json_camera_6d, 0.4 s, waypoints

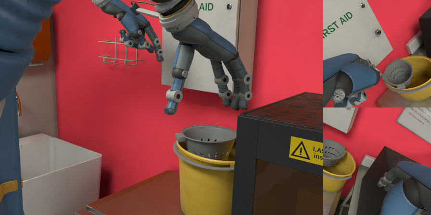R 102 -12 975, -2 97 22, 86 -10 50, 154, tips 26 -17 196, 37 167 199, 7 168 200, -22 168 194. L -107 -180 1414, -2 97 22, -86 10 -50, 0, tips 54 -137 154, 50 -178 192, 10 -63 111, -18 -60 99. Camera 736, 2 -97 -22
{"right": {"position": [0.102, -0.012, 0.975], "rotation": [-0.511, -0.201, 0.836, 0.859, -0.097, 0.502], "gripper": 0.154, "thumb": [0.026, -0.017, 0.196], "index": [0.037, 0.167, 0.199], "middle": [0.007, 0.168, 0.200], "ring": [-0.022, 0.168, 0.194]}, "left": {"position": [-0.107, -0.180, 1.414], "rotation": [0.511, 0.202, -0.835, -0.859, 0.096, -0.503], "gripper": 0.000, "thumb": [0.054, -0.137, 0.154], "index": [0.050, -0.178, 0.192], "middle": [0.010, -0.063, 0.111], "ring": [-0.018, -0.060, 0.099]}}

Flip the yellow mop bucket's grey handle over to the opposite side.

{"right": {"position": [0.102, -0.012, 0.976], "rotation": [-0.511, -0.202, 0.836, 0.860, -0.098, 0.502], "gripper": 0.154, "thumb": [0.026, -0.017, 0.196], "index": [0.037, 0.167, 0.199], "middle": [0.007, 0.168, 0.200], "ring": [-0.022, 0.168, 0.194]}, "left": {"position": [-0.107, -0.164, 1.413], "rotation": [0.511, 0.190, -0.838, -0.860, 0.118, -0.497], "gripper": 0.000, "thumb": [0.057, -0.124, 0.151], "index": [0.050, -0.176, 0.193], "middle": [0.010, -0.064, 0.103], "ring": [-0.018, -0.060, 0.094]}}
